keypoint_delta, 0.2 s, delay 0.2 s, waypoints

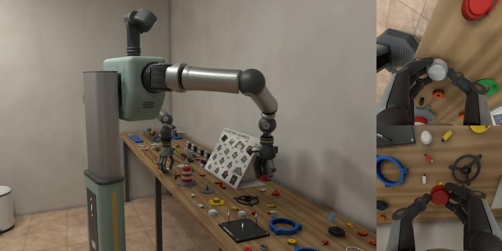R 346 445 1364, -1 100 -1, -35 0 94, 37, tips 0 -26 145, 23 20 146, 0 29 147, -23 19 146. L -137 574 1906, 1 100 -1, 68 0 73, 39, tips 0 24 144, 23 -21 145, 0 -32 147, -23 -20 145. Base. Camera 602, 0 15 99, 100 1 0

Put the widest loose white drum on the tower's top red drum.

R500500500494500514505499486t500506499i500500500m500490498r500500500 L503469496489499491508499511t500482494i500506498m500518496r500508497 B501500500
